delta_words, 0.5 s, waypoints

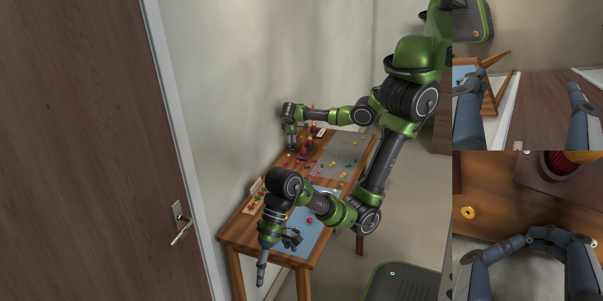R 176 1080 1778, 0 100 0, -14 0 -99, 3, tips 0 -11 129, 12 9 130, -12 9 130. L 10 844 795, 0 100 0, -64 0 -77, 126, tips 0 75 145, 12 -74 147, -12 -74 147. Base. Camera 1880, -8 51 86, 99 15 0

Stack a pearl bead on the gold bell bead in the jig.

R right 34 up 155 near 18 ccw 9 close 3t500502499i500498499m500498499 L right 0 tipaway 0 B500500500
